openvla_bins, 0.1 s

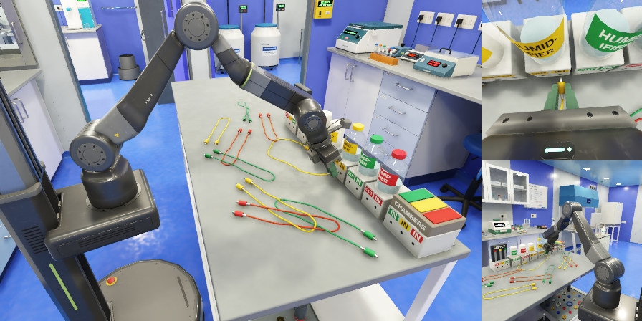R 291 34 886, 46 68 57, 27 51 -82, 13. Base. Camera 547, -2 -85 -53

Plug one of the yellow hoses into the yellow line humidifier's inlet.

129 129 129 128 128 128 0 128 128 128
